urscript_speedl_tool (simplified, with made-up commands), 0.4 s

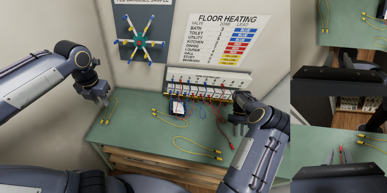R 548 605 318, 3 80 -59, -100 0 -5, 32. L -189 346 331, 3 99 15, 98 0 -18, 32. Base. Camera 709, 0 69 73, 100 0 0

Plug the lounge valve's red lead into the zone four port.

right: speedl(in_tool([-0.038, 0.009, 0.100, -0.14, 0.01, 0.20]), a=5)
right: rq_move(180)
left: speedl(in_tool([0.000, 0.000, 0.000, 0.00, 0.00, 0.00]), a=5)
left: rq_move(180)
set_base([0.000, 0.000, 0.000])
